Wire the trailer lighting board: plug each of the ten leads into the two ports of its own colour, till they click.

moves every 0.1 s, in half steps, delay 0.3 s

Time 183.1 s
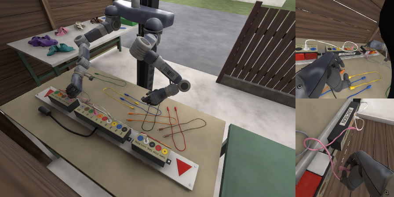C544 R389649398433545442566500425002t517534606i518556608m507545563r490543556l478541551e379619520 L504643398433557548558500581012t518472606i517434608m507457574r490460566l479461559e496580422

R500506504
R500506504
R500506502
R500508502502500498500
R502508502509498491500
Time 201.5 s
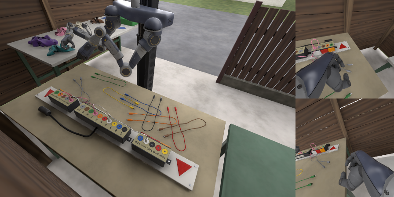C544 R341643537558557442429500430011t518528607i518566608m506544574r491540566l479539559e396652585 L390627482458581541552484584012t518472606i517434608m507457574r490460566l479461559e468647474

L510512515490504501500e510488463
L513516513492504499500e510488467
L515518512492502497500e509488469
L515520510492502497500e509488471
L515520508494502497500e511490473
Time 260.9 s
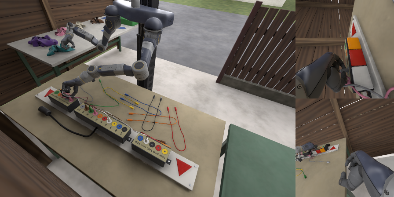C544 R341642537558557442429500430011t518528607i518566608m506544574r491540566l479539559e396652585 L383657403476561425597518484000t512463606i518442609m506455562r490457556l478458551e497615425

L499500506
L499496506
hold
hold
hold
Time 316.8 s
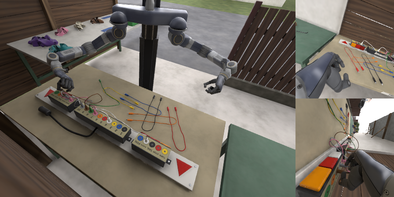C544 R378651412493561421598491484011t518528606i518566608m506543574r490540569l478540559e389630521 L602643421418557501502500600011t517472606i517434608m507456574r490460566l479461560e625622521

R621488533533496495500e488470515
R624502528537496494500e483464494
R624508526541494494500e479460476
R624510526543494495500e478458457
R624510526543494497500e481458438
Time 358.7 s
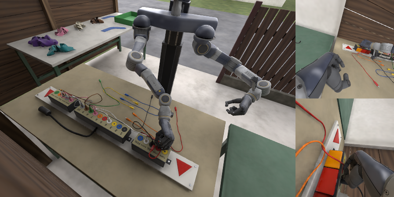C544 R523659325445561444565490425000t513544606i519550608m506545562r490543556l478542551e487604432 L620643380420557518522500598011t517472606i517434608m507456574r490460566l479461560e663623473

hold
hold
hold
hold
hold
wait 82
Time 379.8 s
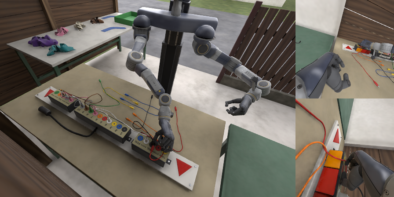C544 R523659325444561444565490425012t517529606i517569607m506544571r490541563l479539559e487604432 L620643380420557518522500598011t517472606i517434608m507456574r490460566l479461560e663623473

R529432543t500501500r500499501
R519416548502500498500e466448502
R486414551509498493500e441440508
R446424549515496490500e417444521 Le500498496
R409446540519496488500e400458535
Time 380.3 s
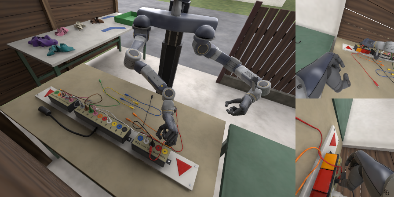C544 R527651331445561443565490425012t518527606i517566608m506543574r490541566l479539560e483599432 L620643380420557518522500598011t517472606i517434608m507456574r490460566l479461560e663623473

R390468532522494484500e401468544
R380482527526494483500
R381486523526494483500
R381486523526494483500
R379486523528494483500
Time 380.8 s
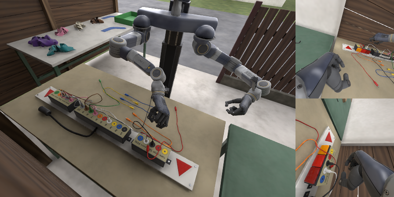C544 R512634343453573451567493426011t517528606i517566608m506543574r490540566l479539560e461586439 L620643380420557518522500598011t517472606i517434608m507456574r490460566l479461560e663623473

R381488523528492483500e458514538
R385490524524492484500
R391490522519494488500
R405492522517496492500
R426492518511498495500
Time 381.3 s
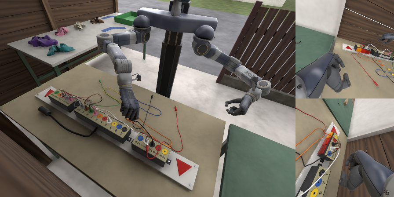C544 R480632349469590469571501430011t517528606i517566608m506543574r490540566l479539560e443587452 L620643380420557518522500598011t517472606i517434608m507456574r490460566l479461560e663623473

R450494513506498497500e498498504
R475496507e500494500
hold
hold
hold
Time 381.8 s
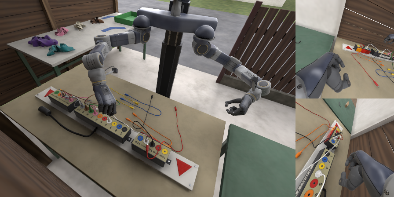C544 R458630354477595480574504433011t517528606i517566608m506543574r490540566l479539560e439590455 L620643380420557518522500598011t517472606i517434608m507456574r490460566l479461560e663623473

B501502502
B503511514
B505526532
B508540548
B509547556
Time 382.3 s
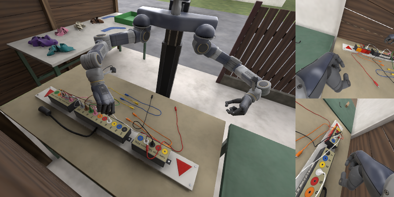C544 R458630354477595480574504433011t517528606i517566608m506543574r490540566l479539560e439590455 L621643380420557518522500598011t517472606i517434608m507456574r490460566l479461560e663622473

B509545554
B507536543
B505521526
hold
hold
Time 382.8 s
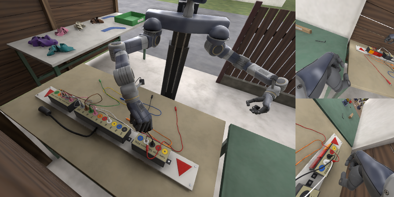C544 R505630330480595477584505447011t517528606i517566608m506543574r490540566l479539560e468589428 L661644384418557504505500600011t517472606i517434608m507456574r490460566l479461560e685622483

R492502501
hold
hold
hold
hold
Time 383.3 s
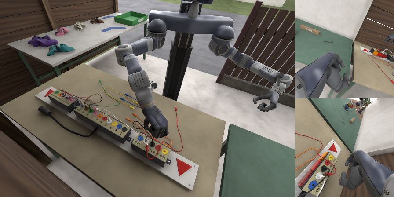C544 R514630327482595476587504450011t518528606i517566608m506543574r490540566l479539560e475590422 L668642387418558501501500600011t517472606i517434608m507456574r490460566l479461560e691622487

hold
hold
hold
R500524502
R498554504
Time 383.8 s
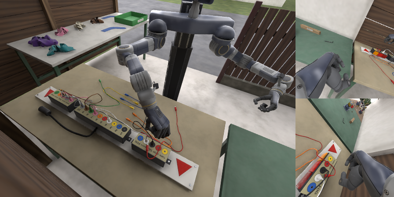C544 R516630326481595476587504450011t517528606i517566608m506543574r490540566l479539560e476589421 L670643387418557501501500600011t517472606i517434608m507456574r490460566l479461560e691622487

R496574504
R494578503500502500500e500536502
R496568504
R498550504500500500500
R500526504
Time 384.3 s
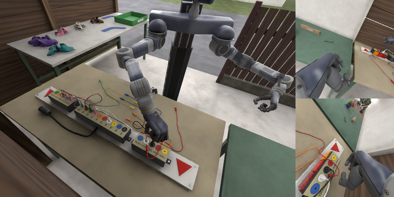C544 R516640326482595476587504450011t517528606i517566608m506543574r490540566l479539560e476595422 L670643387418557501501500600011t517472606i517434608m507456574r490460566l479461560e691622487

hold
R498500502
hold
hold
R490500497500492498500
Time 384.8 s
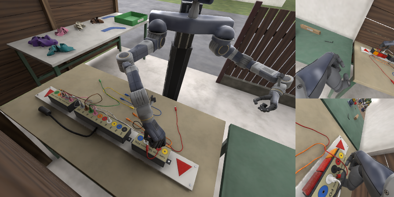C544 R515651327481595476586505450011t517529606i517566608m506543574r490540566l479539560e476601422 L670643387418557501501500600011t517472606i517434608m507456574r490460566l479461560e691622487

R479502490500482496500
R473504485500472496500
R475506485501466494500
R481514492501470494500
R488522497498478496500
R494528501498488498500
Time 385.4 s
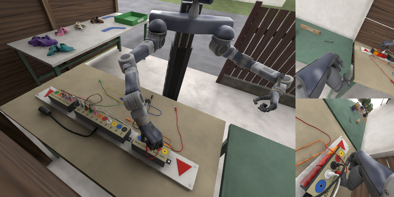C544 R512652324486596475592503461011t517529606i517566608m506543574r490540566l479539560e480602420 L669643387418557501501500600011t517472606i517434608m507456574r490460566l479461560e691622487

R498528504
R500522504
R500514502
R498508502
hold
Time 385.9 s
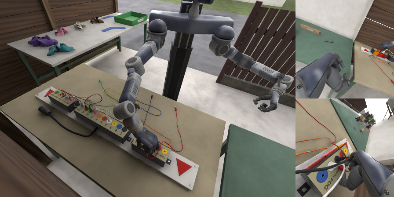C544 R509658322494596473597499477011t517529606i517566608m506543574r490540566l479539560e490604415 L670643387418557501501500600011t517472606i517434608m507456574r490460566l479461560e691622487

hold
hold
Rt500504500i500495500
hold
Ri500498500
Rt500502500i500501500
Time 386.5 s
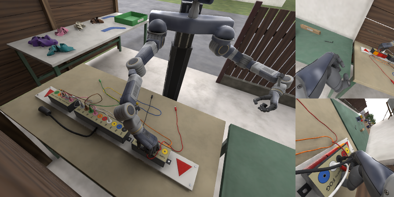C544 R510660322494596473597499477011t517529606i517566608m506543574r490540566l479539560e491604414 L670643387418557501501500600011t517472606i517434608m507456574r490460566l479461560e691622487

Rt500502500
Rt500502500
Rt500502500
Rt500502500
Rt500502500
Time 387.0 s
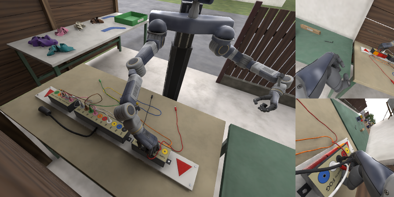C544 R510660322494596473597499477006t517534607i518565608m506543574r490540566l479539560e491604414 L670643387418557501501500600011t517472606i517434608m507456574r490460566l479461560e691622487

hold
hold
Rt500501500
Rt500497499i500498499
Rt501501498i501495498m500500498r500500499l500500498
